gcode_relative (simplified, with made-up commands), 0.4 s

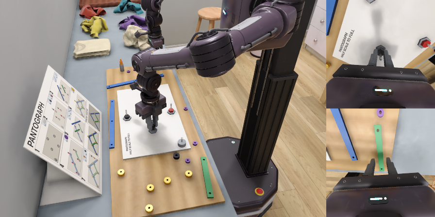R 372 -341 845, 0 0 -100, 14 -99 0, 33. L 466 155 830, 0 0 -100, -86 -50 0, 18. Base. Camera 540 924 1541, -12 -77 -63, -98 18 -3

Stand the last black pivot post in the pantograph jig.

T2 G91 G1 X0.4 Y0.5 Z-7.6 A0.0 B0.0 C0.0 S0.0
